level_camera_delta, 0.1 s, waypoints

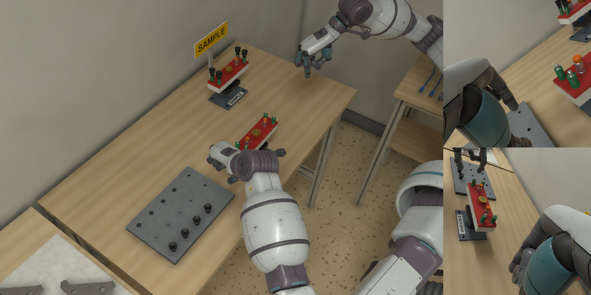R 295 888 1128, -6 100 -2, -97 -7 -24, 0, tips 29 54 100, 26 60 154, 9 55 93. L 2 987 777, -11 98 18, 66 20 -73, 31, tips 21 -22 153, 22 -92 155, 8 -54 93. Camera 1123, 0 75 66, 100 0 0

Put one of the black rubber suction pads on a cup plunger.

R518497517501500494500t500501501i500499500m500500500 L482521474498499499490t500492500i500506500m501500500
